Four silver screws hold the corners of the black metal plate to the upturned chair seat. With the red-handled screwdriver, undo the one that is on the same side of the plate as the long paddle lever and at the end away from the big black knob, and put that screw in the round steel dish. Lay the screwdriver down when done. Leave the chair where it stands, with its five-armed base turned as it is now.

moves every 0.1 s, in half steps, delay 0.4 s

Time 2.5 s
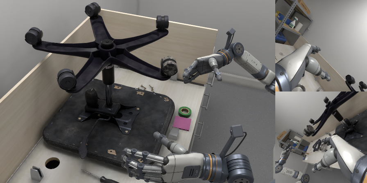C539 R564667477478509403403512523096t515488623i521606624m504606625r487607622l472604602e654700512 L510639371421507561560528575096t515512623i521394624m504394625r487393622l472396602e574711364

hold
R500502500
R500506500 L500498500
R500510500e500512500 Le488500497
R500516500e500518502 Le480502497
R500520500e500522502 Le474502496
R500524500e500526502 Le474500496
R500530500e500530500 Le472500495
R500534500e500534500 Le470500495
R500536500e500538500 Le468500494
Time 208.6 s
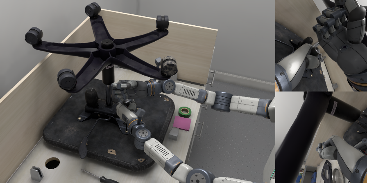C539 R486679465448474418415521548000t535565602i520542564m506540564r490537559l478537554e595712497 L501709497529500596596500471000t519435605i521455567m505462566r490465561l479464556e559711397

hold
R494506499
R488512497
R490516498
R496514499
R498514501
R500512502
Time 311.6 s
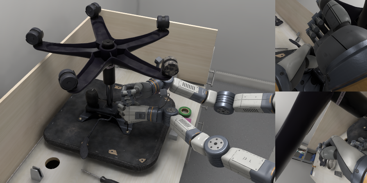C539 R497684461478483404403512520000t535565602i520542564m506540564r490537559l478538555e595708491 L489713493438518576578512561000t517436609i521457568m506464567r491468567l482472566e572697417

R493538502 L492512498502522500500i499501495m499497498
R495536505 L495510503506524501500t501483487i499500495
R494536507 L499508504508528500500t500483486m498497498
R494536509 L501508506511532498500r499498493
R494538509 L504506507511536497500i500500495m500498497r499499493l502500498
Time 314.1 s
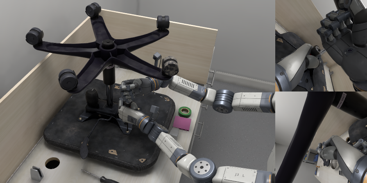C539 R496679463477477405403517519000t535565602i520542564m506540564r490537559l478537555e594707491 L496710497490498599599502510000t517435607i521456567m506459566r489467559l481471559e559701397

Rt483437516i497565548m501501506r500502505l501500502
Rt484449504i498564520m501501505r500501504l501501504
Rt488469496i495535499m500502504
Ri497512496m500502503r500501502
hold
Rl500501501
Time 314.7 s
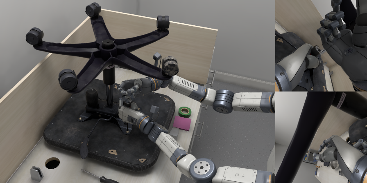C539 R496679463477477405403517519039t523508627i519583628m506541571r490538562l479537556e594707491 L496710497490498599599502510000t517435607i521456567m506459566r489467558l481471559e559701397

Rr500501501
hold
hold
hold
hold
hold
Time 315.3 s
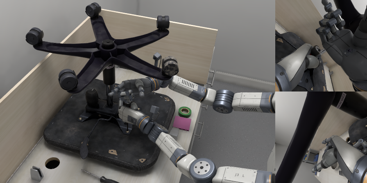C539 R496679463477477405403517519069t515488623i515601625m506543574r490540566l479539560e594707491 L496710497490498599599502510000t517435607i521456567m506459566r489467558l481471559e559701397

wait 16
R501502513506502499500t500504501i500499500
R504506526514504501500t500517501i500489500
R507510539522506501500t500517501
R511514548529506501500t500514500
R511514556533508500500t500513500i500492499
R510516558533508500500t500508500i500488500
R512516552533508500500t500507500i500489500
R510518544535510500500t500504500i500495500
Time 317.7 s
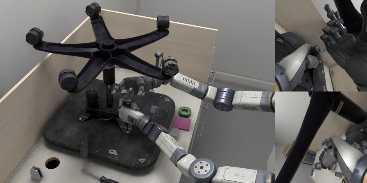C539 R497681469474488404404514524048t515503624i515590626m506543574r490540566l479539560e597705496 L496710497490498599599502510000t517435607i521456567m506459566r489467558l481471559e559701397

R507518529535512500500t500503500i500497500e523490530
R505520514535514498500i500496500
R504520501533514498500t501509499i501489499m500500498r500500498l500500498
R501520494532514497500t500502500i500497500m499500500r499500500l501500500
R501522494530514497500t500499500i500503500m500500501r500500501l500500501
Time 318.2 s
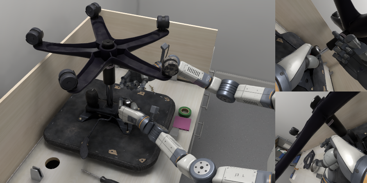C539 R500687482466519408407505535032t515514624i515579625m506543574r490540566l479539560e602701504 L496710497490498599599502510000t517435607i521456567m506459566r489467558l481471559e559701397

R501518494527512498500l500500501
R501512496521510499500
R499508496515506499500
hold
R500504500502500499500
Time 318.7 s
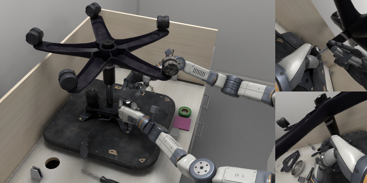C539 R500693483457543421411496546025t515519624i516573625m506543574r490540565l479539559e606700508 L496710497490498599599502510000t517435607i521456567m506459566r489467558l481471559e559701397

hold
hold
hold
R500502498
R499506498499502498500
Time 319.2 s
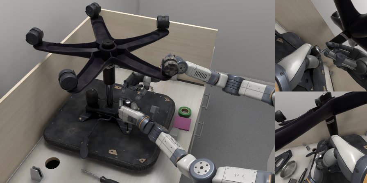C539 R500695483454553429414491550029t515516624i515577625m506543575r490540566l479539560e606699509 L496710497490498599599502510000t517435607i521456567m506459566r489467558l481471559e559701397

R497510495499504498500
R497512495499504498500
R497512495499504498500
R497510497499504498500
R499510498499504498500
R500512498499504498500
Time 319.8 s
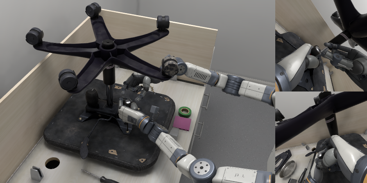C539 R500697482453553429415493551029t515516624i515577625m506543575r490540566l479539560e606700509 L496710497490498599599502510000t517435607i521456567m506459566r489467558l481471559e559701397

R500512500499504498500
R500510500499504498500
R500506500
hold
R500502500
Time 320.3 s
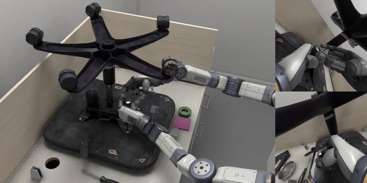C539 R499700481452553430416496555029t515516624i515577625m506543575r490540566l479539560e607701508 L496710497490498599599502510000t517435607i521456567m506459566r489467558l481471559e559701397

hold
hold
hold
R500500500499500498500t500506500i499496500
R497502497497500495500
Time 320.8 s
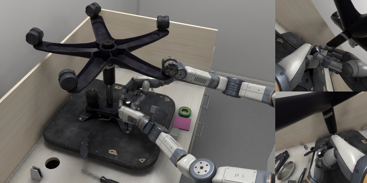C539 R499701481451553430417497556029t515516624i515577625m506543575r490540566l479539560e607701508 L496710497490498599599502510000t517435607i521456567m506459566r489467558l481471559e559701397

R495504497497500495500i500496500
R497506497t500499500i500499500
Rt500506499i501493499m500500499r500500499l500500499
R500502500t500502500i500497500r499500500l501500500
Rt501508499i501492499m500500499r500500499l500500499
Rt500499501i500501501m500500501r500500501l500500501
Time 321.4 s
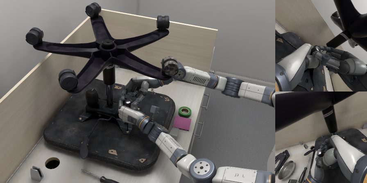C539 R499702481453553430417500556022t515522624i515573625m506543575r490540566l479539560e606701508 L496710497490498599599502510000t517435607i521456567m506459566r489467558l481471559e559701397

Rt500506499i500494499m500500499r500500499l500500499
R500502500t499502501i499498501m500500501r500500501l500500501
R499504498i500496500
Rt500498501i500502501
Rt501506498i501493498m500500499r500500499l501500499
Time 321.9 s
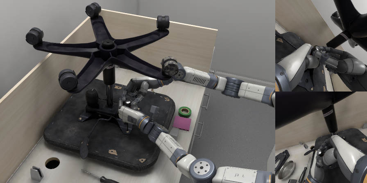C539 R499702481453553430417500556015t515526624i516568625m506543574r490540566l479539560e606701508 L496710497490498599599502510000t517435607i521456567m506459566r489467558l481471559e559701397

Rt501513496i501487496m500500497r500500497l501500497
Rt501515496i502485496
Rt501513497m500500497r500500497l501500497
Rm500500497r500500497l501500497 Li500502496m499501497
Rt500512497m500500497r500500497 Lt502485488i500501496m499501496
